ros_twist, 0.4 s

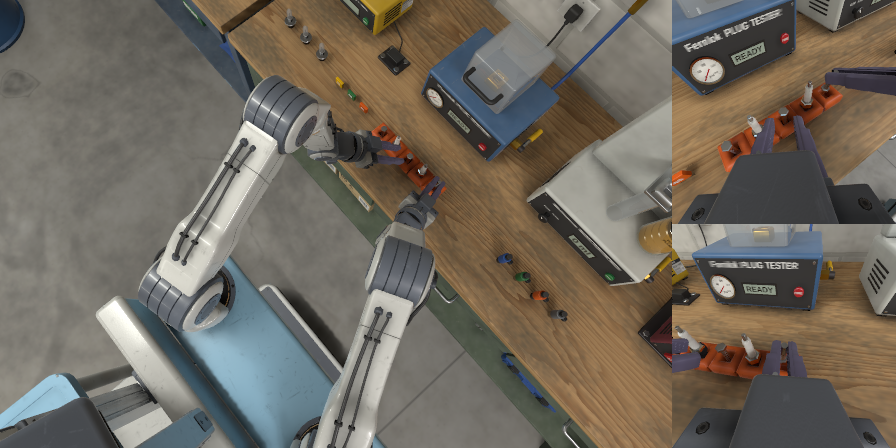R 854 67 950, 86 18 -47, 14 -98 -13, 8. L 825 189 959, 67 -38 -64, -50 -87 0, 25. Camera 437 -15 1983, 15 16 -98, 76 -65 1

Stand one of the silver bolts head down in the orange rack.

right_twist: {linear: {x: -0.005, y: 0.003, z: -0.015}, angular: {x: -0.02, y: -0.02, z: -0.02}}
right_gripper: {position: 0.000}
left_twist: {linear: {x: 0.000, y: 0.000, z: 0.000}, angular: {x: 0.00, y: 0.00, z: 0.00}}
left_gripper: {position: 0.025}
